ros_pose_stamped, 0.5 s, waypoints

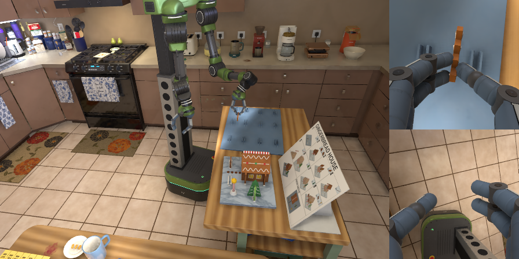R 229 -545 160, -28 -36 -89, -93 -12 34, 39, tips 0 -29 146, 12 27 147, -12 27 147. L 444 -133 74, 17 -48 -86, -97 -24 -5, 2, tips 0 10 145, 12 -9 147, -12 -10 146. Base. Camera 833 -1500 942, -38 72 -57, 90 43 -6
right_pose: {position: {x: 0.2294, y: -0.5449, z: 0.1597}, orientation: {x: 0.750, y: -0.620, z: 0.007, w: 0.232}}
right_gripper: {position: 0.0387}
right_thumb: {thumb_x: 0.0000, thumb_y: -0.0286, thumb_z: 0.1456}
right_index: {index_x: 0.0115, index_y: 0.0273, index_z: 0.1466}
right_middle: {middle_x: -0.0115, middle_y: 0.0271, middle_z: 0.1468}
left_pose: {position: {x: 0.4438, y: -0.1333, z: 0.0744}, orientation: {x: 0.756, y: -0.600, z: 0.221, w: 0.139}}
left_gripper: {position: 0.0025}
left_thumb: {thumb_x: 0.0000, thumb_y: 0.0100, thumb_z: 0.1452}
left_index: {index_x: 0.0115, index_y: -0.0092, index_z: 0.1468}
left_middle: {middle_x: -0.0115, middle_y: -0.0101, middle_z: 0.1461}
base: {forward: 0.0000, left: 0.0000, turn_left: 0.000}

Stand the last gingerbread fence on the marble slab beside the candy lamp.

right_pose: {position: {x: 0.2302, y: -0.5450, z: 0.1594}, orientation: {x: 0.750, y: -0.620, z: 0.007, w: 0.232}}
right_gripper: {position: 0.0388}
right_thumb: {thumb_x: 0.0000, thumb_y: -0.0295, thumb_z: 0.1455}
right_index: {index_x: 0.0115, index_y: 0.0272, index_z: 0.1466}
right_middle: {middle_x: -0.0115, middle_y: 0.0272, middle_z: 0.1468}
left_pose: {position: {x: 0.5268, y: -0.1300, z: 0.0920}, orientation: {x: 0.758, y: -0.600, z: 0.215, w: 0.140}}
left_gripper: {position: 0.0000}
left_thumb: {thumb_x: 0.0000, thumb_y: 0.0020, thumb_z: 0.1418}
left_index: {index_x: 0.0115, index_y: -0.0020, index_z: 0.1439}
left_middle: {middle_x: -0.0115, middle_y: -0.0047, middle_z: 0.1438}
base: {forward: 0.0000, left: -0.0002, turn_left: 0.000}
